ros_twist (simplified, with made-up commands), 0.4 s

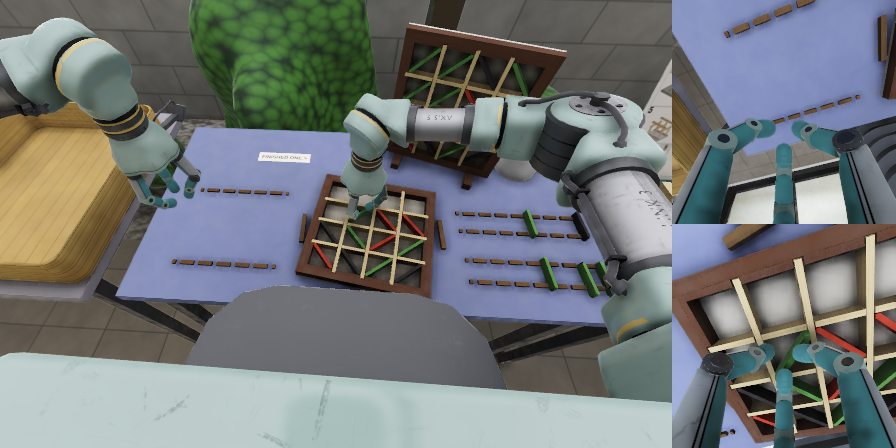R 498 -22 52, 2 2 -100, -81 -58 -3, 23, tips 0 -20 147, 17 10 145, -16 10 145. L 413 328 176, 0 0 -100, 21 -98 0, 21, tips 0 18 147, 17 -9 147, -16 -9 147. Base. Camera 94 7 600, 54 4 -84, 7 -100 0

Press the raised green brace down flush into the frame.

right_twist: {linear: {x: 0.001, y: 0.000, z: -0.028}, angular: {x: 0.00, y: 0.00, z: 0.00}}
right_gripper: {position: 0.025}
right_thumb: {thumb_x: 0.000, thumb_y: 0.000, thumb_z: 0.000}
right_index: {index_x: -0.001, index_y: 0.003, index_z: 0.005}
right_middle: {middle_x: -0.003, middle_y: 0.000, middle_z: 0.004}
left_twist: {linear: {x: 0.001, y: 0.000, z: 0.000}, angular: {x: 0.00, y: 0.00, z: 0.00}}
left_gripper: {position: 0.021}
left_thumb: {thumb_x: 0.000, thumb_y: 0.000, thumb_z: 0.000}
left_index: {index_x: 0.000, index_y: 0.000, index_z: 0.000}
left_middle: {middle_x: 0.000, middle_y: 0.000, middle_z: 0.000}
cmd_vel: {linear: {x: 0.000, y: 0.000}, angular: {z: 0.000}}
